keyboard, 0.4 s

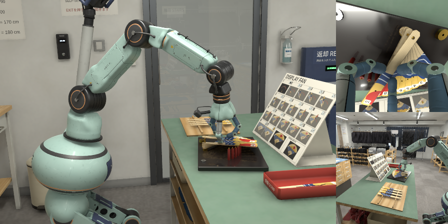R 193 386 1229, 8 98 16, 40 -18 90, 23, tips 0 -21 133, 16 10 132, -16 10 132. Base. Camera 452, -1 22 98, 100 3 0

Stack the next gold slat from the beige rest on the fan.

> f4 x15
